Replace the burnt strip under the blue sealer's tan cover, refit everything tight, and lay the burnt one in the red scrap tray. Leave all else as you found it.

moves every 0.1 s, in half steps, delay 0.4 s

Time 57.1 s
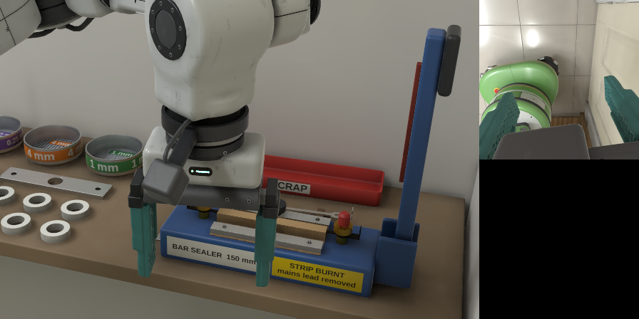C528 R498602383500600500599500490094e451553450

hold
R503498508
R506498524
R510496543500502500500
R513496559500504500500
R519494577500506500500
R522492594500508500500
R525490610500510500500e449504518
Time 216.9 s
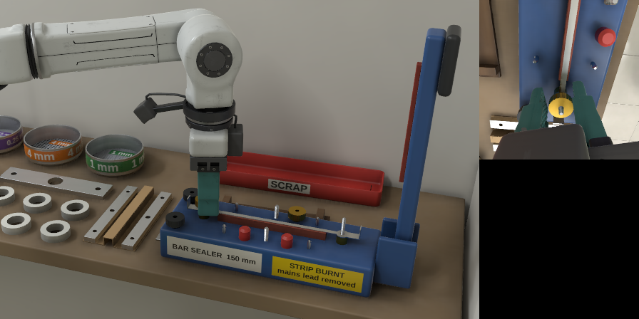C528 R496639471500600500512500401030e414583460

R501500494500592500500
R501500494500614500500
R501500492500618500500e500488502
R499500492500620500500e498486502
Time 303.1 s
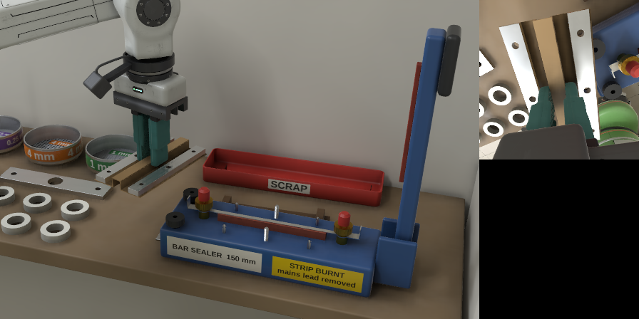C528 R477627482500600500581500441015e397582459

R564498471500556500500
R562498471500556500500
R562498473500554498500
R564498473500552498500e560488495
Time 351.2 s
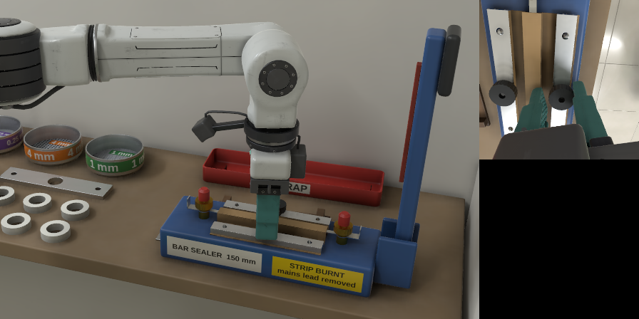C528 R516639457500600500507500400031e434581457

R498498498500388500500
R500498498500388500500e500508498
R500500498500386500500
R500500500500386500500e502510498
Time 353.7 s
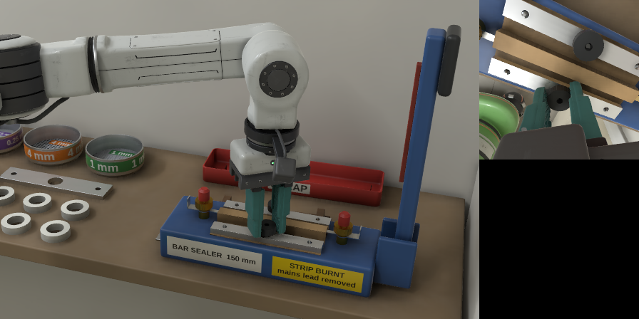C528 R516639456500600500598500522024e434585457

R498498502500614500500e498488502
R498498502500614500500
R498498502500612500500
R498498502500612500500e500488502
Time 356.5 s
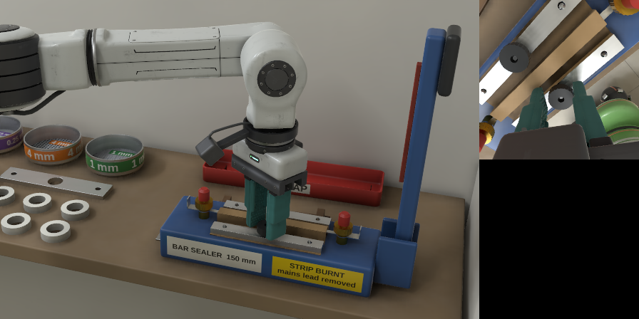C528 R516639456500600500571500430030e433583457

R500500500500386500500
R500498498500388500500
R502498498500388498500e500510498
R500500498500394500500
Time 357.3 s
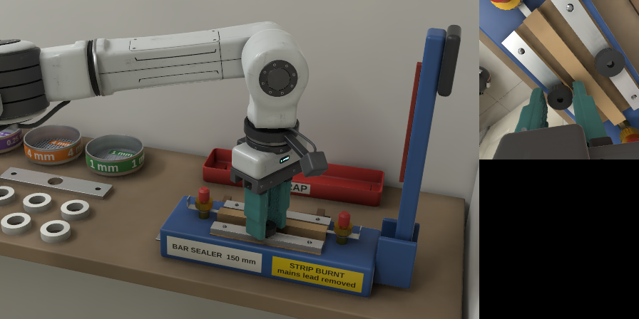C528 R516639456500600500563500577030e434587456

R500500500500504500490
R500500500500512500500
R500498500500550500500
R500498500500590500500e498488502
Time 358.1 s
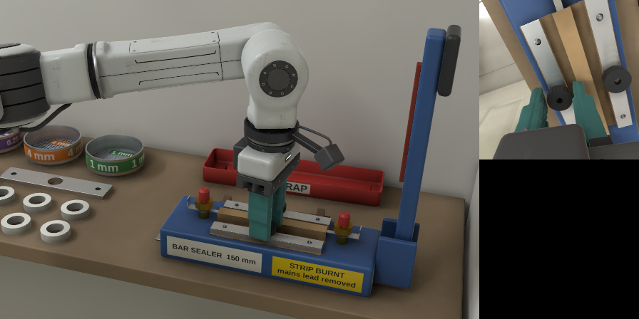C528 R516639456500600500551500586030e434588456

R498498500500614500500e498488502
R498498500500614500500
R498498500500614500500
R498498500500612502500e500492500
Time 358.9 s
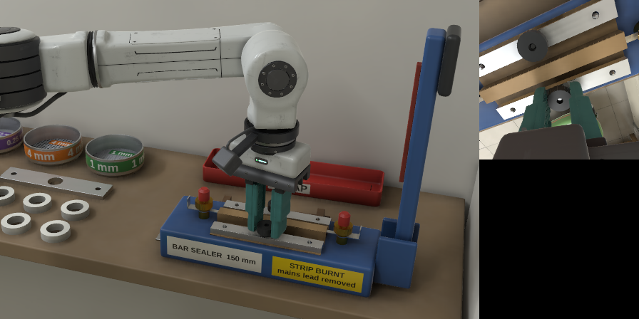C528 R516639456501600500582500443024e434583457

R498498502502612500500e500486502
R498498502502614500500
R498498502502614500500
R498498504502612500500e500494500
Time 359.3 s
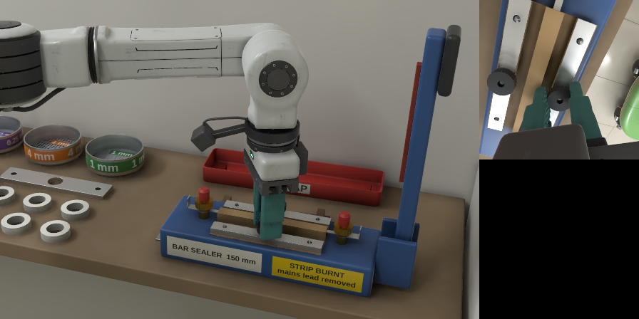C528 R517639456501600499513499401024e434582457

R498498504502612500500
R498498504502606500510e500488502
R500498504502564500506
R500498504502514500500
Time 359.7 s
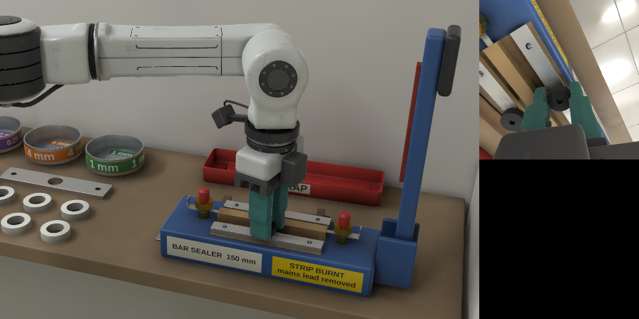C528 R517639456500600499436500424024e434580457

R500498504502456500500
R501498506502410500500
R500500502500390500500e498506498
R498500500500386500500
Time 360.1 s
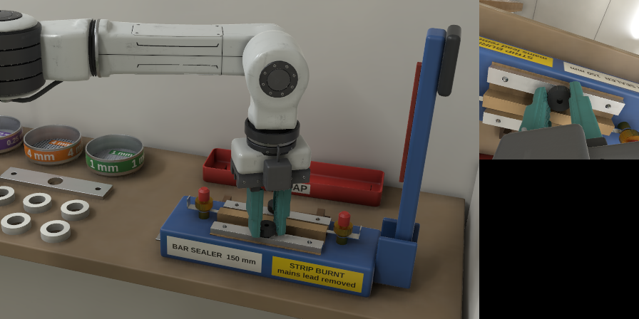C528 R516639456500600499402500482024e434579458

R500500500500386500500e498502500
R500500500500386500500
R500498500500386500500
R498498500500388500500e498502500
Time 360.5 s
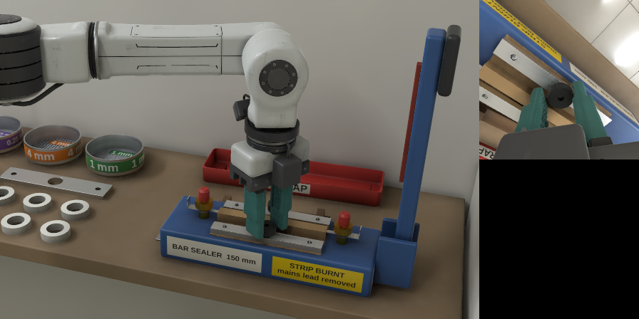C528 R516639457500600500424500435030e434580458

R498500498500388502500
R500498498500386500500
R500500498500386500500e500512498
R500498500500388500500
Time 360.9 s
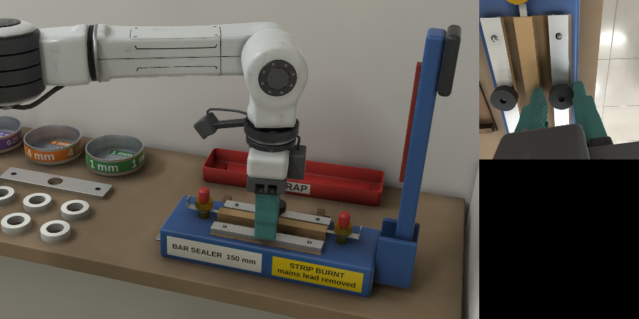C528 R516639457501600500497500400030e434581457

R500498500500388500500e500504500
R498500498500386500500
R500498498500386500500
R500498498500386500500e502508498
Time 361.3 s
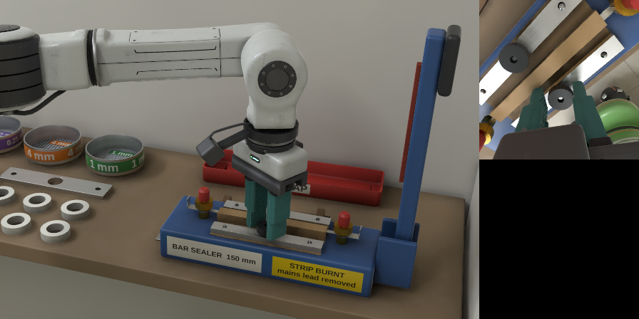C528 R516639456500600500572500430030e434583457

R500500500500388500500
R500500500500388500500
R502500498500386500500e502510498
R502500498500394500500
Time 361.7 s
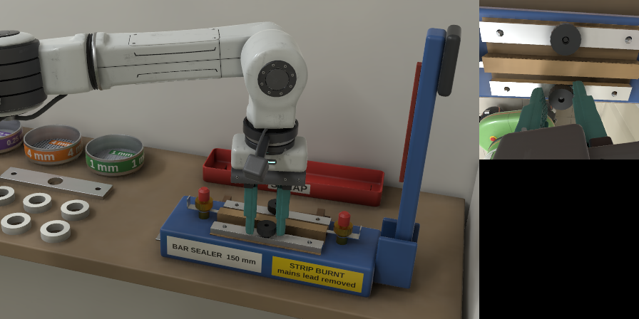C528 R516639456500600500600500506030e434585457

R500498500500434500500
R500498500500474500500
R500498500
hold
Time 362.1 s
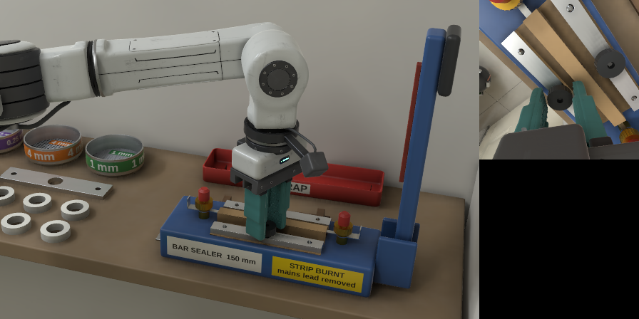C528 R516639456500600500563500578030e434587456

hold
R500500500500504500484
R500500500500512500500
R500500500500550500500
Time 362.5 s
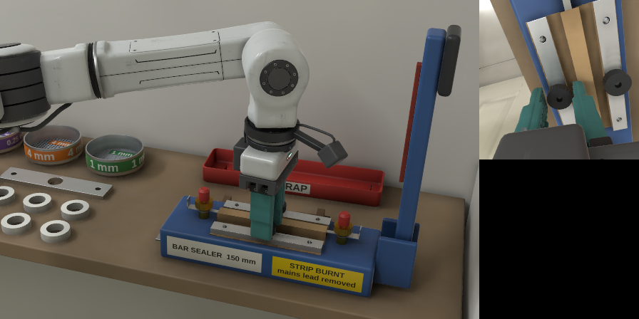C528 R516639456500600500537500593030e434588456

R498498500500590500500e496488502
R498498500500608500500
R500498500500612500500e498482504
R500498500500612500500
R498498500500614500500
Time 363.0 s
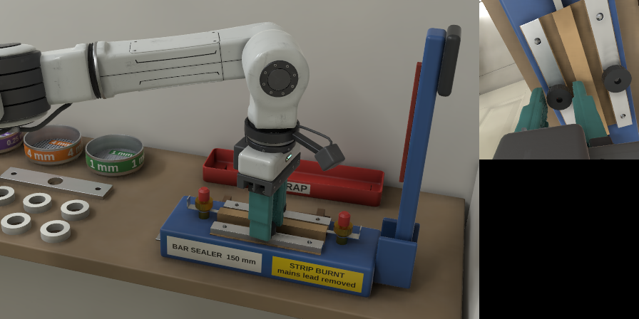C528 R516639456500600500551500586030e434588456

R498498500500614500500e498488502
R498498500500612500500
R498498500500612500500
R498498500500614500500e500488502
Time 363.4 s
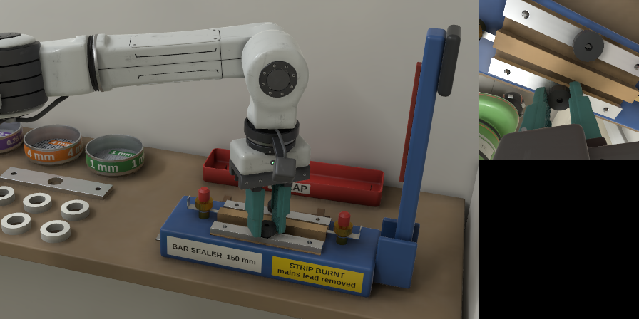C528 R516639456500600500597500522024e434585457

R498498502500614500500
R498498502500608500500
R498498502500586502500e500492500
R498498502500560502500
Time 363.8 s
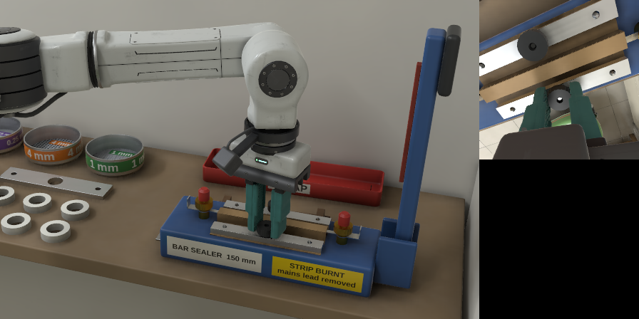C528 R516639456500600500582500443024e434583457

R498498502500548500500
R498498502502544500500
R498498502502544500500
R498498502500544500500e500490502
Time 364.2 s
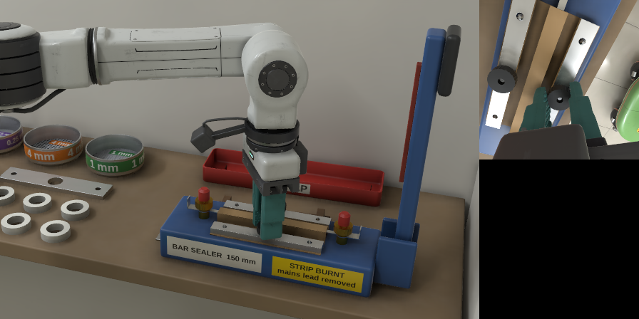C528 R516639456500600500521500402024e434582457

R498498504500544500500
R498498504502544500500
R498498504502544500500
R498498504502544500500
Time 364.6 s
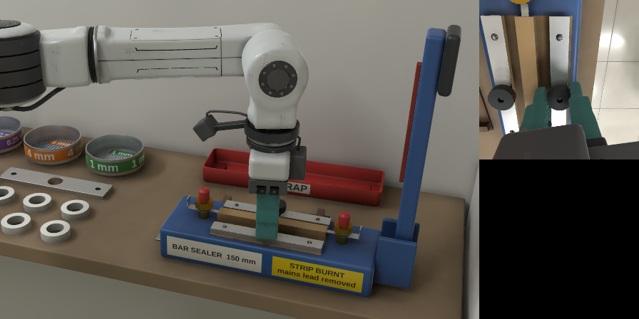C528 R516639456500600500487500401024e434581457

R498498504502544500500
R498498504502544500500
R498498504502544500500e500488502
R498498504502544500500
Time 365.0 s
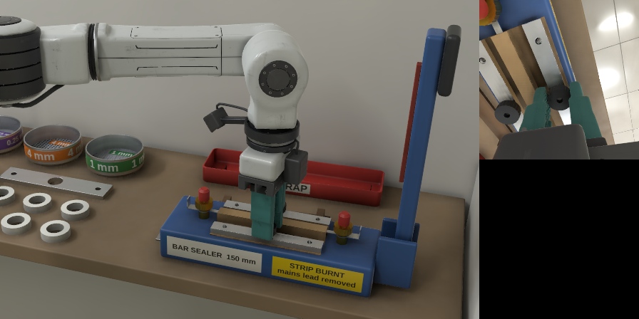C528 R516639456500600499455500411024e434580457

R500498504502544500500
R500498504502546500500
R500498504502546500500
R500498504502544500500
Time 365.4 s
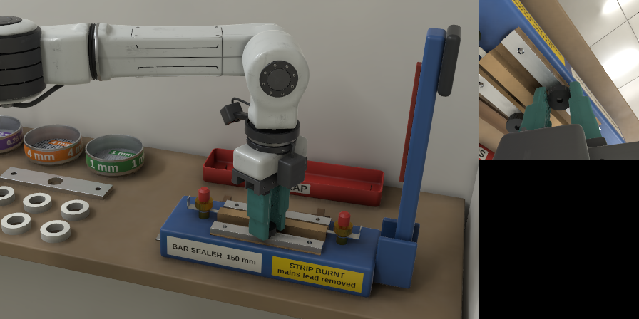C528 R516639456500600499429499430024e434580458

R500498504502544498500
R500498504502540498500e496494500
R500498504502526500500
hold
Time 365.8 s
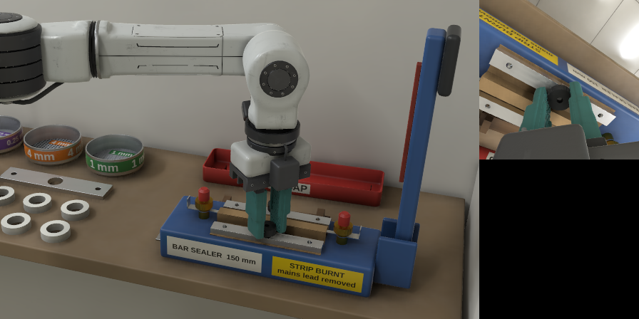C528 R516639456500600499409499458024e434579458

hold
hold
R500500500500500500500
hold
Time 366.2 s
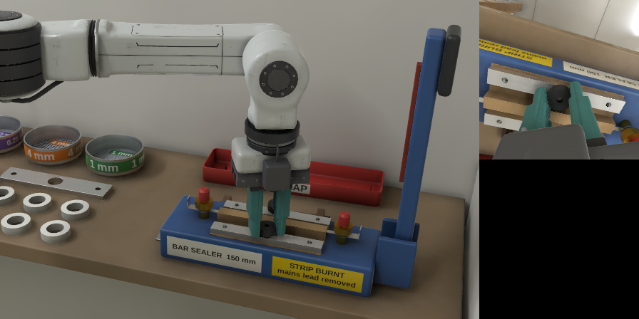C528 R516639456500600499401500483024e434579457

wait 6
R500500500500500500510
R500498502500498500507
R500498502502488500500
R500498504502450500500
R500498502500410500500e500502500
R500500500500392500500
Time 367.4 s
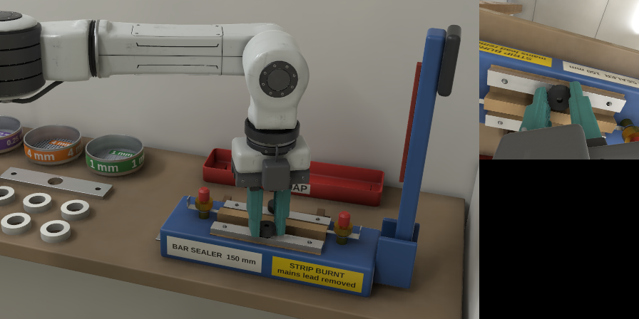C528 R516639456500600499401500484024e434579457

R500498500500388500500
R500500500500386500500e498504500
R498500500500386500500
R498498500500388500500
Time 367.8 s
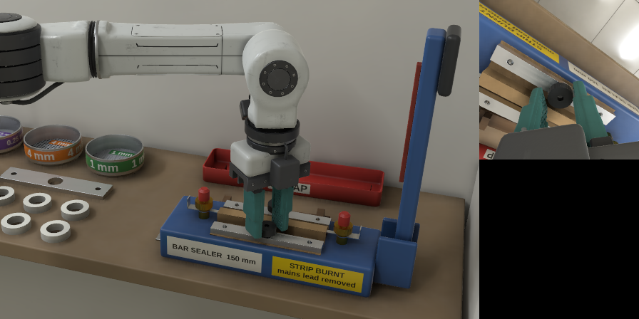C528 R516639457500600500418500443031e434579457

R500498500500388500500e498508498
R500500498500386500500
R500500498500386500500
R500500498500386500500e500506500
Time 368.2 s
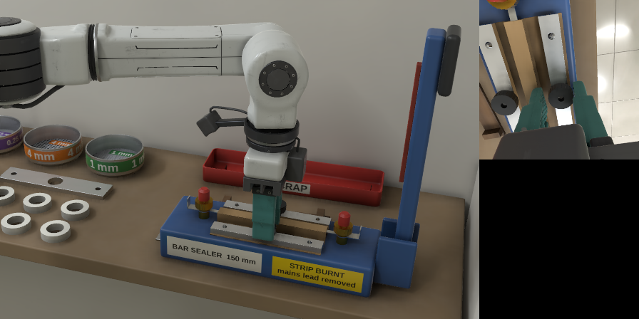C528 R516639457500600500487500401031e434581457

R498498498500388500500
R498498500500388500500
R500500500500386500500e500508498
R502500500500386500500
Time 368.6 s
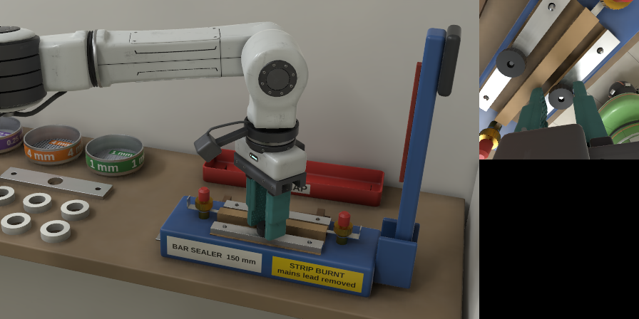C528 R516639456500600500564500423031e434583457

R500498498500388500500
R500500498500388500500e500510498
R500498498500386500500
R500498500500386500500
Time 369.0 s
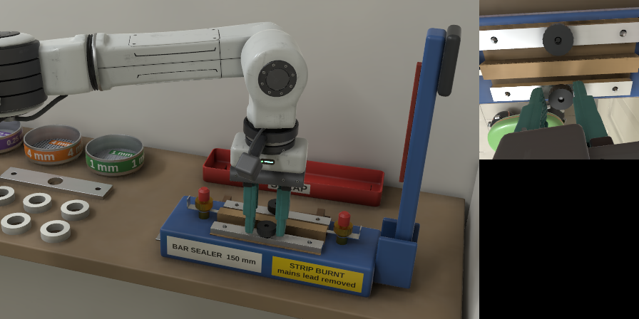C528 R516639456500600500600500496031e434585457

R500500500500394500500e502516496
R502500500500434500500
R500500498500476500500
hold
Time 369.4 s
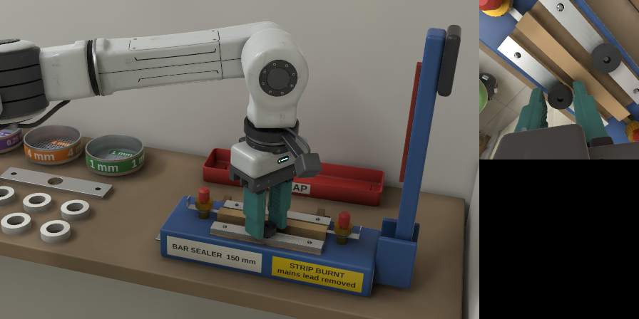C528 R516639456500600500571500571031e434587456

R500498500
R500498500500500500500
R500498500500500500483
R500500500500504500500
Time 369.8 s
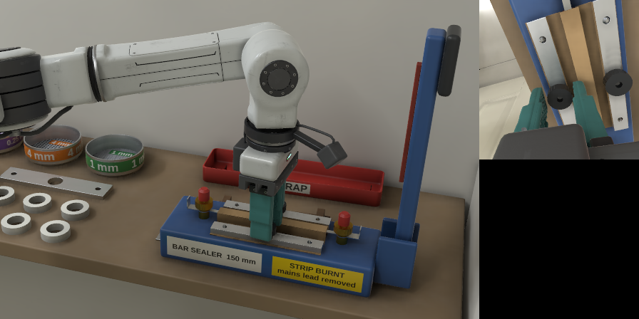C528 R516639456500600500537500593031e434589456

R500500500500514500500
R500500500500530500500
R500498500500542500500e498492502
R500498500500548500500
R500498500500542500500
R500500500500498500500
